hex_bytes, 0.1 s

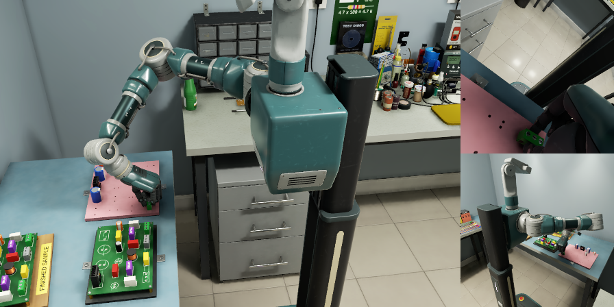R -238 865 1016, 0 100 0, 99 0 14, 2, tips 15 33 125, 16 58 126, 6 43 74, -10 40 66, -21 39 59. Base. Camera 885, 0 56 83, 100 0 0

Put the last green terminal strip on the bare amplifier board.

8058007E0800800800FFF80D8547E18137B37DC8008007EC8008017ED7FE8007F3800800800
